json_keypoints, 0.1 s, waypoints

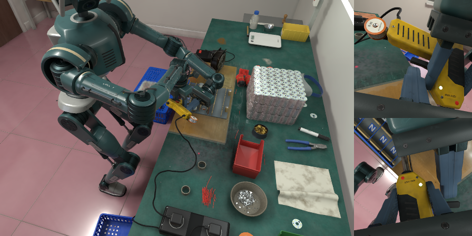R 416 -24 97, 4 3 -100, 83 -56 1, 46. L 460 -58 97, -54 -80 -25, -83 56 0, 0. Base. Camera 550 -822 868, -12 67 -73, 98 19 1
{"right": {"points": [411.6, -28.0, 216.8, 388.5, -5.8, 96.6, 443.2, -42.4, 97.3]}, "left": {"points": [524.5, 38.1, 127.4, 451.5, -52.6, 96.8, 468.0, -63.8, 96.8]}, "base": [0.0, 0.0, 0.000]}

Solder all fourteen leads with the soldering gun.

{"right": {"points": [411.0, -27.6, 217.4, 392.1, -8.7, 97.1, 439.1, -40.2, 98.0]}, "left": {"points": [524.5, 38.0, 127.9, 449.8, -51.4, 96.9, 469.6, -64.8, 96.9]}, "base": [0.3, -0.1, 0.000]}
